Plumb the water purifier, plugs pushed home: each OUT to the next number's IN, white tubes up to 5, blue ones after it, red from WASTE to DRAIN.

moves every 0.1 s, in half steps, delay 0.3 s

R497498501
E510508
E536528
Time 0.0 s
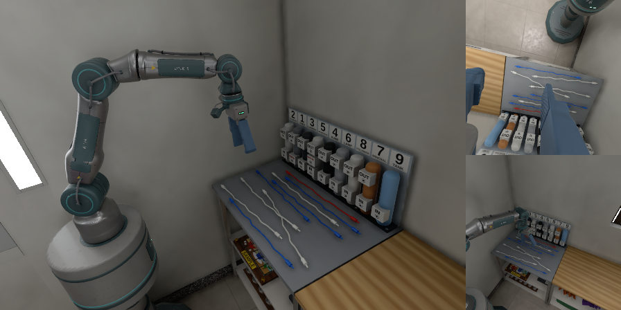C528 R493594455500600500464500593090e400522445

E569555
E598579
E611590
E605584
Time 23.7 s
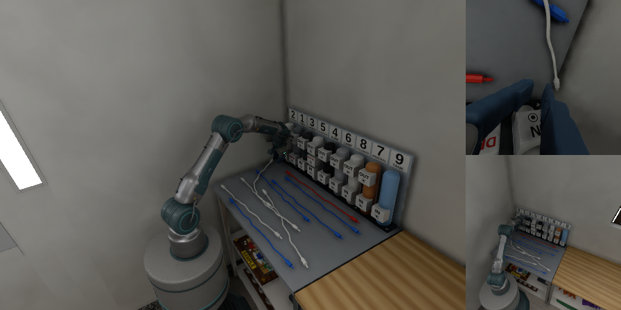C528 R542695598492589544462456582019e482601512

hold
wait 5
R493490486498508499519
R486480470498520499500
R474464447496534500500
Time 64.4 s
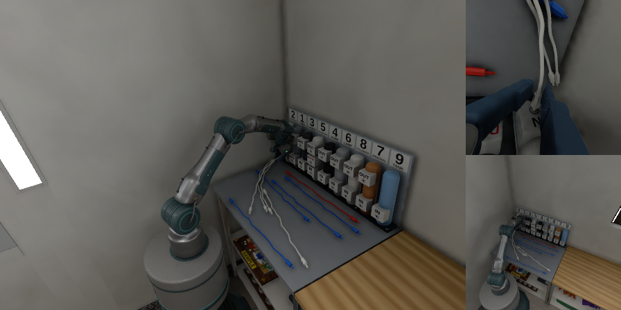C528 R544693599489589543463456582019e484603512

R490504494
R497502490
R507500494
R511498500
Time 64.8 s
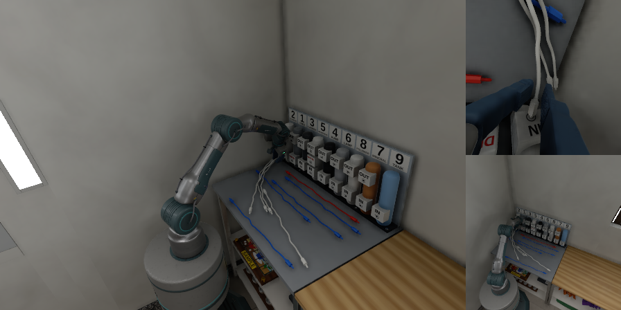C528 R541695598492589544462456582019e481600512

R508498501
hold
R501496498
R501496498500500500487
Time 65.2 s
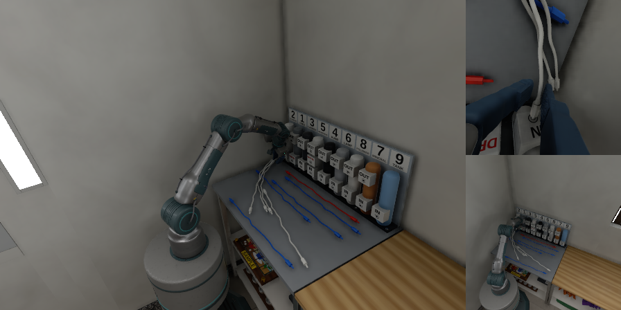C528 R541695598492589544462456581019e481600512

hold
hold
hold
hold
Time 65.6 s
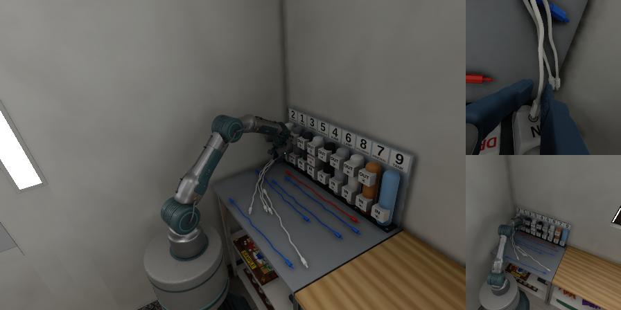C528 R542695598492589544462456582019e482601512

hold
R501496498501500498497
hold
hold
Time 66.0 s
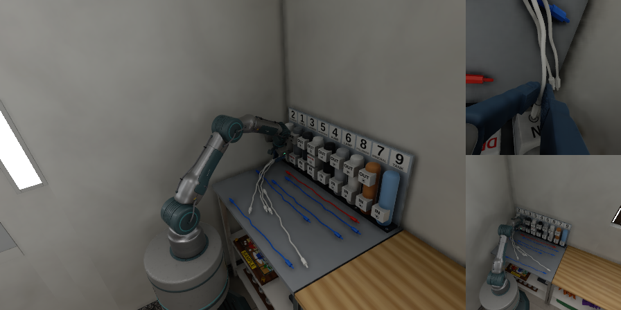C528 R542695598492589544462456582007e482601512

hold
hold
hold
hold
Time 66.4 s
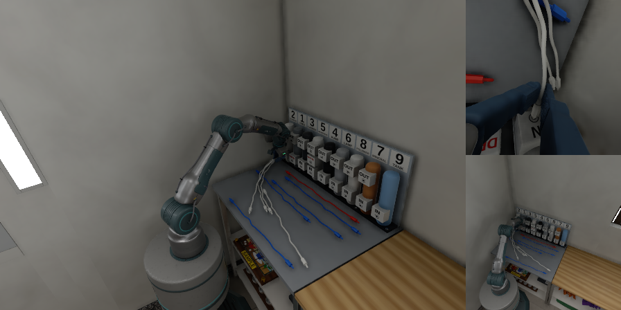C528 R542695598492589544462456582007e482601512

R500494500499500502500
R501494498498500506500
R506496500
R512496503
R517498507
R520498508
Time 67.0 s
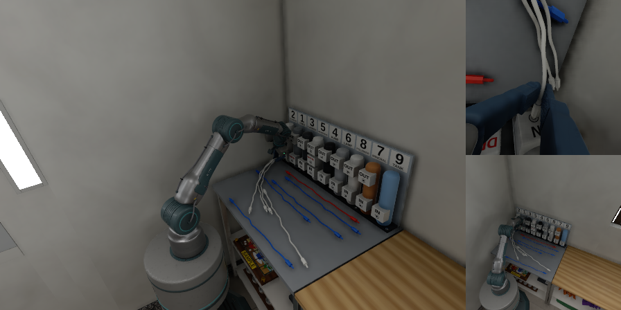C528 R542695598490590543463456582007e482601512

R524496510
R528496512
hold
R523498507
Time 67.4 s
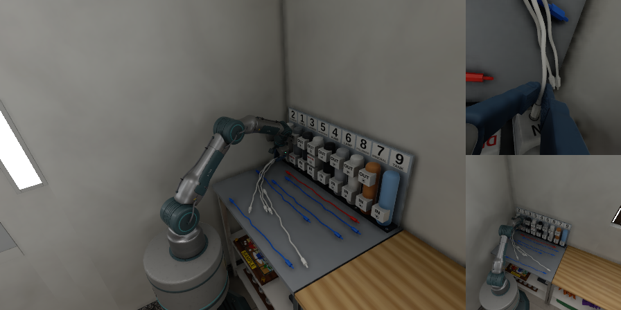C528 R543695598489590543463457582007e484604513

hold
hold
R524498510
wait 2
R512498503
R499498497
R497498497
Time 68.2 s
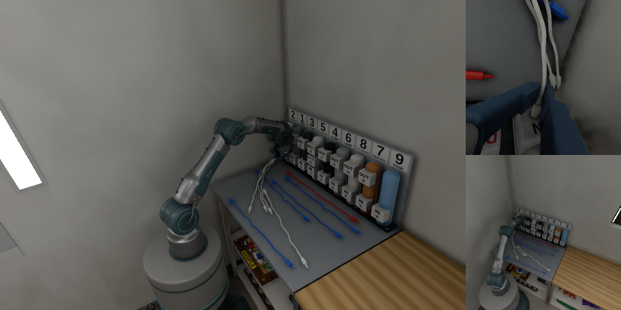C528 R543695599489590542463457582007e485605514

R498496495
hold
hold
hold
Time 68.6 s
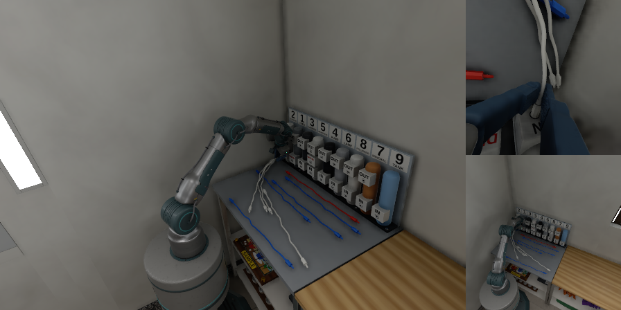C528 R543695599490590543463456582007e484603513

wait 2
R499496497500500500514
hold
R501496498
R499496497
R498492495
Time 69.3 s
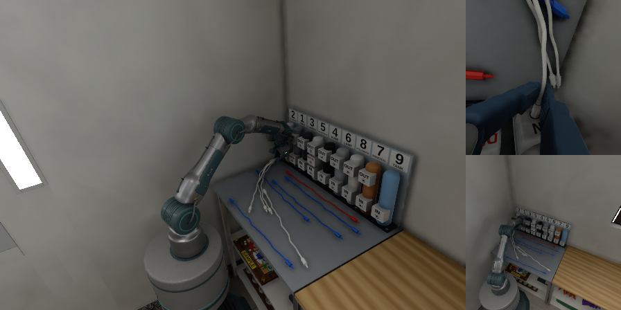C528 R543695599490590543463456582007e483603513

R495484491
R490470483
R485462474
R480458459501502498500
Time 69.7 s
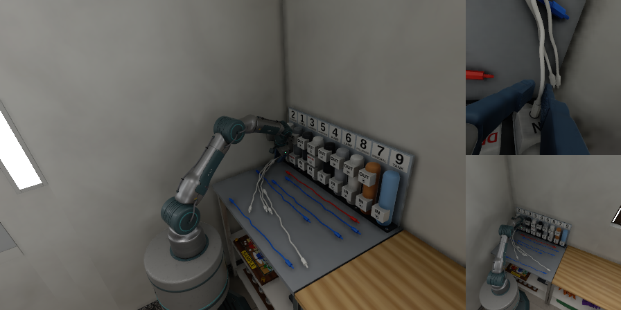C528 R543695598490590543463456582021e483603513

R480460444499502497479
R495470422496502494500
R519486404494502489500
R537498390493504486500
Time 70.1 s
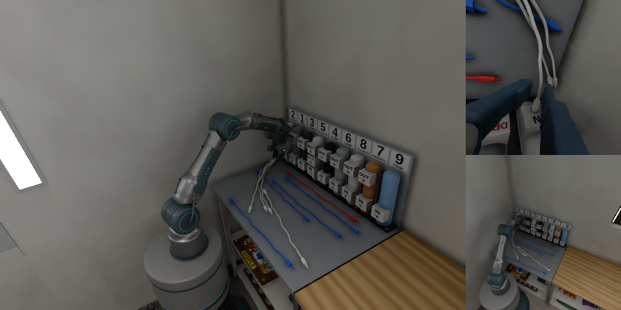C528 R540687592491590544463456582021e479596508

R549502382493504486500
R553504381491504484500
R553506379491504484500
R552504381491504484500
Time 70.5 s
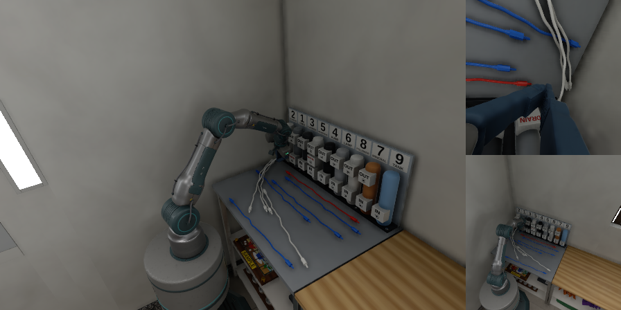C528 R545685572499592540462463585000e475588498

R554506381489504483500
R553504383490504481500
R551506380490502481500
R552504381491502484500
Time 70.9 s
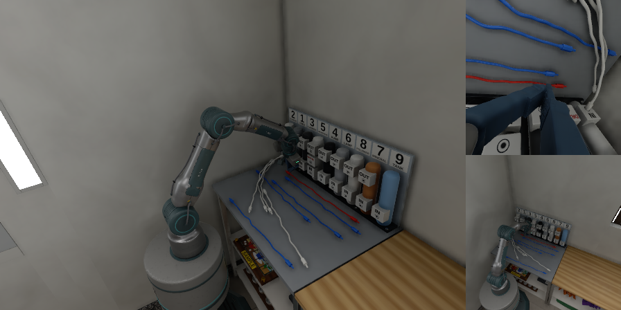C528 R556687547511593535460472587000e474583488

R554506382491502484500
R555506382490502481500
R553504381490502481500
R552504383492502482500
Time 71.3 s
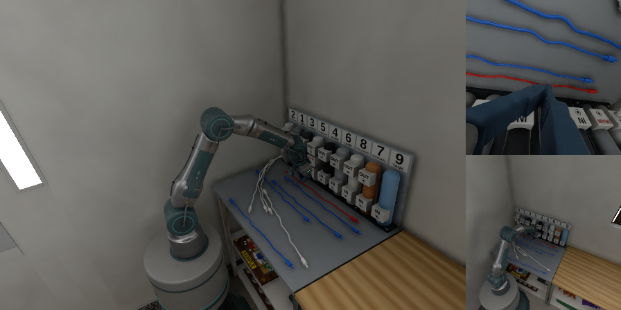C528 R567688522523593529459482589000e475581479

R553506383492502484500
R551506383491502485500
R551504382493502486500
R549504388496500489500
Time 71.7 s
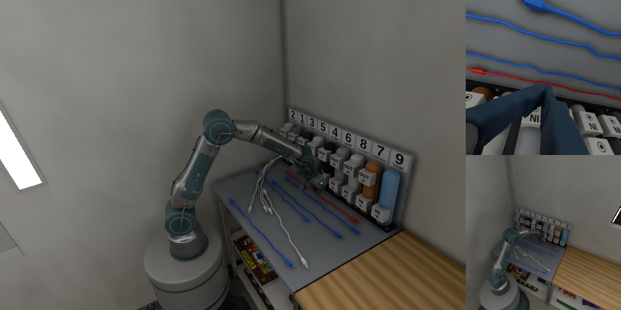C528 R578690497535591524458492590000e477581470

R543504399496500494500
R532502425
R518500451
R508498477
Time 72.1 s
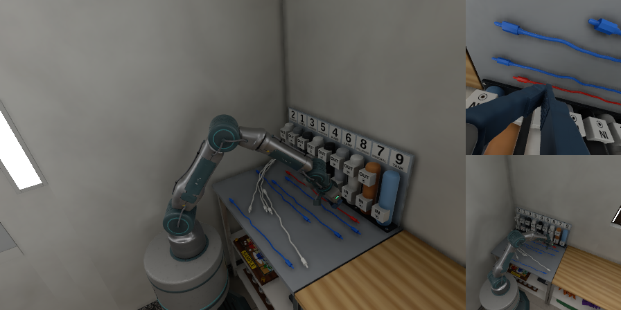C528 R589691473542588521458498591000e481584462

hold
hold
hold
hold
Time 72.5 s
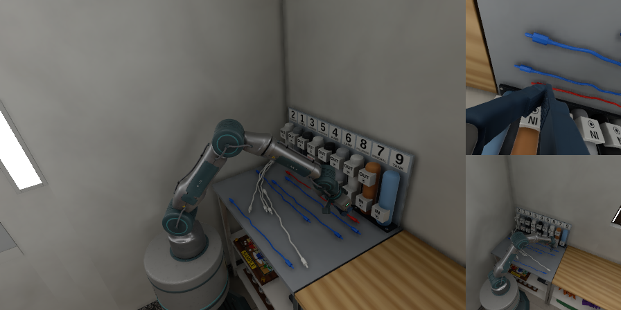C528 R593692464542588520458500591000e485586457

hold
R496498505
hold
hold
hold
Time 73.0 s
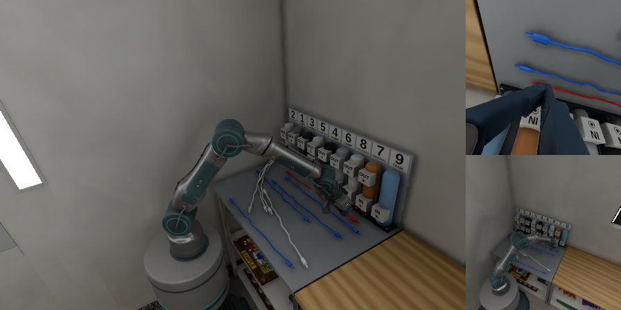C528 R593692464542588520458500591000e485586457

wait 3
R504508502
R512520503
R521536507
R527544508
R529546509
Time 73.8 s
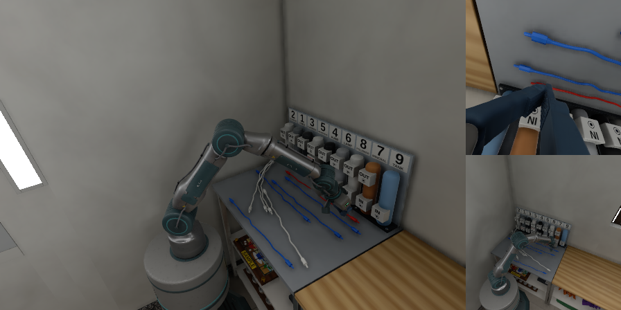C528 R594693465542588520458500591000e485587457

R523540507499500497500
R513526506
R502516501
R485506495
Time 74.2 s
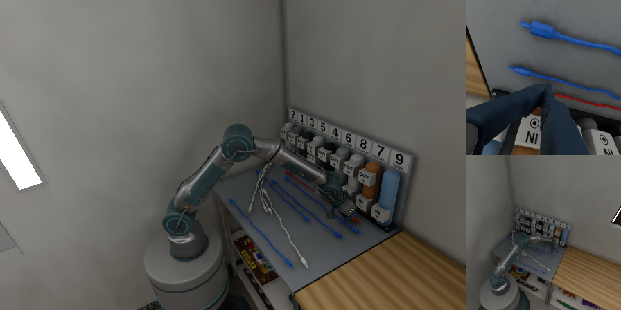C528 R599702466542589520458500591000e493593457

R468502487
R456502481
R455502479
R469500486
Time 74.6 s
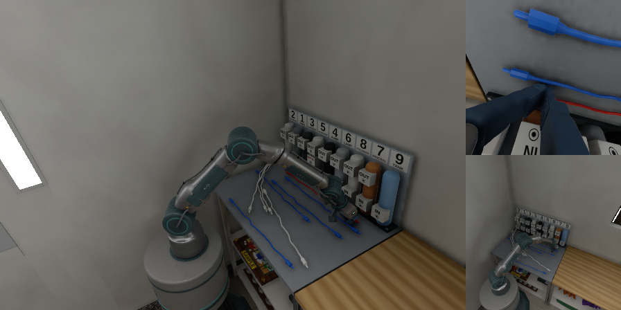C528 R601706467543588519458501591000e495595458

R485496495
R497482501
R503468504
R505462504
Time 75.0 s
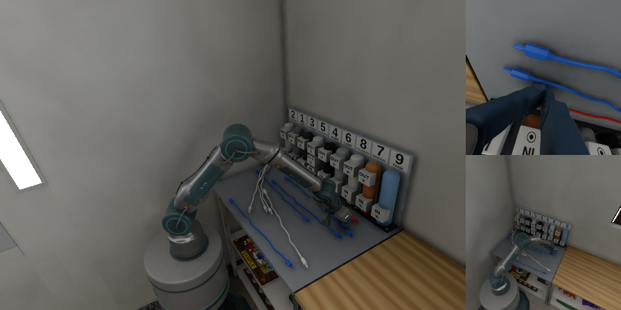C528 R594706463543588520458500591000e491591456

R501468503
R499480502
hold
hold
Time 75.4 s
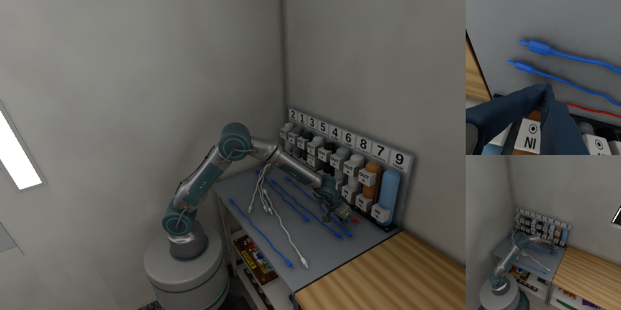C528 R594701463543588519458501591000e489590456

R502490514
R505480531
R509470557500500500500
R511468570
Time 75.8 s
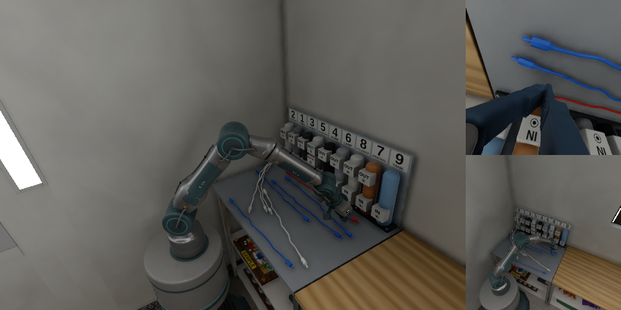C528 R594699464543588519458500591000e489589456

R511472565
R507480545
R503488521
hold
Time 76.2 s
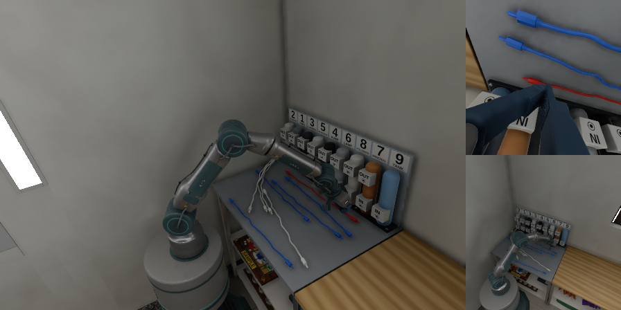C528 R597694474543588519458500591000e488589461

hold
R497498501
hold
hold
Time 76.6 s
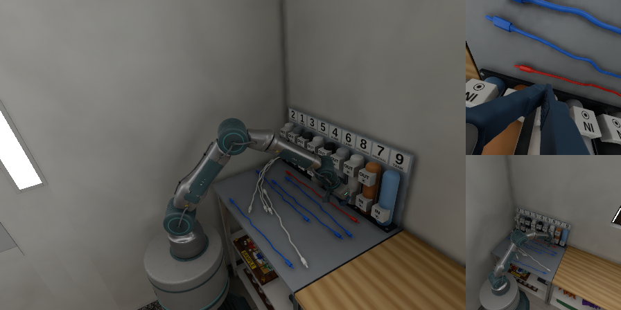C528 R598692480543588519458500591000e488589464

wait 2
R504508502
R512520503
R523536508
R529542509
R526544510
